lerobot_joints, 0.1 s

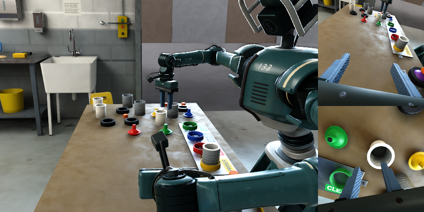R joints 99 83 -99 116 -88 89 -3, 368 -388 98, -1 1 -100, 57 -82 -1, 39. L joints 67 73 -73 75 -25 87 -96, 448 336 161, -1 -94 -34, -100 1 0, 82. Torso joints 388. Base. Camera 509 903 490, -8 -95 -29, -100 8 1
{"right_j1.pos": 98.9, "right_j2.pos": 83.3, "right_j3.pos": -99.0, "right_j4.pos": 115.8, "right_j5.pos": -88.4, "right_j6.pos": 89.3, "right_j7.pos": -2.5, "right_grip.pos": 35, "left_j1.pos": 67.4, "left_j2.pos": 73.1, "left_j3.pos": -73.2, "left_j4.pos": 75.4, "left_j5.pos": -24.6, "left_j6.pos": 87.1, "left_j7.pos": -95.6, "left_grip.pos": 74, "t1.pos": 388.0, "forward.pos": 0.0, "left.pos": 0.0, "turn_left.pos": 0.0}

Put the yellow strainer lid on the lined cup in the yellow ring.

{"right_j1.pos": 97.6, "right_j2.pos": 84.9, "right_j3.pos": -97.9, "right_j4.pos": 107.2, "right_j5.pos": -89.3, "right_j6.pos": 89.4, "right_j7.pos": -12.7, "right_grip.pos": 33, "left_j1.pos": 67.4, "left_j2.pos": 73.1, "left_j3.pos": -73.2, "left_j4.pos": 75.4, "left_j5.pos": -24.6, "left_j6.pos": 87.1, "left_j7.pos": -95.6, "left_grip.pos": 74, "t1.pos": 388.0, "forward.pos": -0.1, "left.pos": -0.1, "turn_left.pos": 0.0}
